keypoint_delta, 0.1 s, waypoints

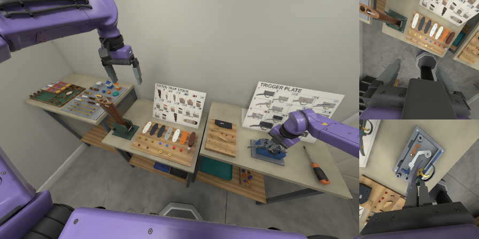R 461 557 289, 0 100 0, 46 0 -89, 8. L -215 272 440, 0 100 0, 100 0 -9, 94. Base. Camera 1529, 0 77 64, 100 0 0

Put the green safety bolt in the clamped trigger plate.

R500508500504500493496500507 L500500500 B500500500
